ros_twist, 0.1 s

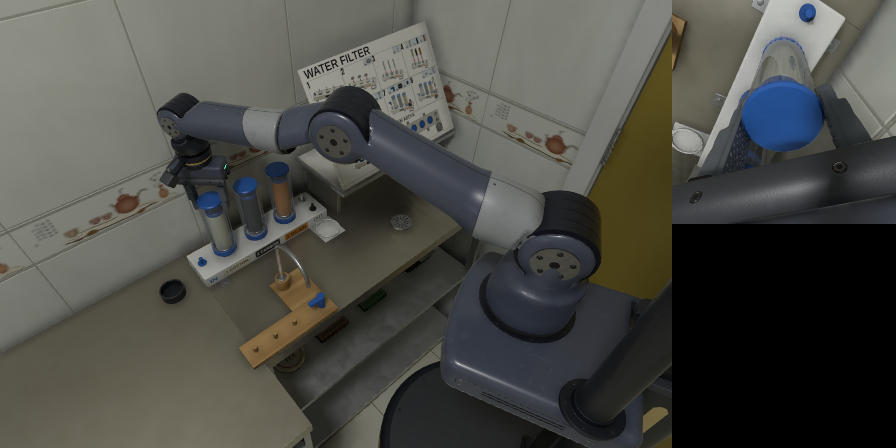R 739 48 971, 0 -1 -100, 92 38 0, 57. Base. Camera 141 544 1614, 35 -62 -71, -89 -46 -3

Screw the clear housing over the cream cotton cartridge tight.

twist: {linear: {x: 0.000, y: 0.000, z: 0.000}, angular: {x: 0.00, y: -0.04, z: -2.06}}
gripper: {position: 0.052}
cmd_vel: {linear: {x: 0.000, y: 0.000}, angular: {z: 0.00}}
